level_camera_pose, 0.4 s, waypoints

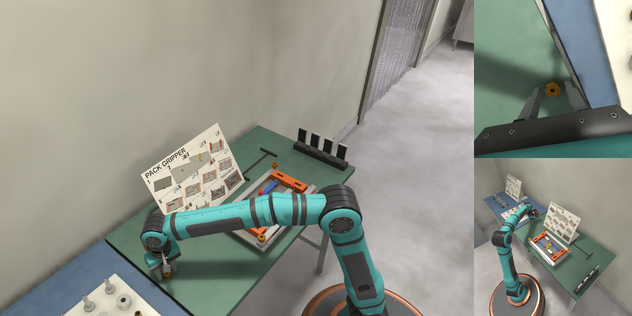R -267 1101 729, 0 100 0, -82 0 -58, 46. Base. Camera 1130, -1 63 77, 100 2 0
R433775432500600500418500442046 B500500500

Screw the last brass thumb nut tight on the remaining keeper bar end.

R433776432500600500418500442039
